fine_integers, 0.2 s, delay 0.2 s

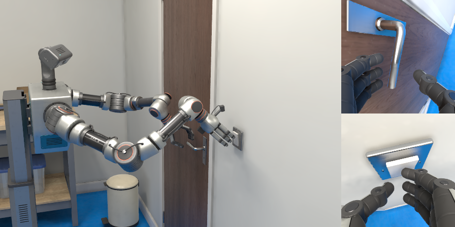R 751 -502 1193, 73 -13 -67, -18 -98 0, 12, tips 0 -15 145, 23 14 146, 0 14 147, -23 14 147. L 719 -72 1043, 62 -12 -78, -79 -8 -61, 46, tips 0 33 145, 23 -31 146, 0 -31 146, -23 -31 147. Base. Camera -74 -2187 1827, 31 91 -27, 95 -32 0
75095,-50227,119265,27965,-2523,12359,1172,0,-1535,14479,2303,1404,14612,0,1408,14669,-2303,1408,14669,71929,-7239,104312,-19164,18469,-7896,4648,0,3279,14494,2303,-3062,14645,0,-3140,14640,-2303,-3092,14666,0,0,0

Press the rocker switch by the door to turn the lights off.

75963,-50259,119275,27967,-2459,12417,1238,0,-1557,14490,2303,1439,14680,0,1439,14680,-2303,1439,14680,64667,-6599,109096,-19191,18497,-7834,4675,0,3295,14487,2303,-3058,14652,0,-3164,14661,-2303,-3061,14665,-2,4,-3
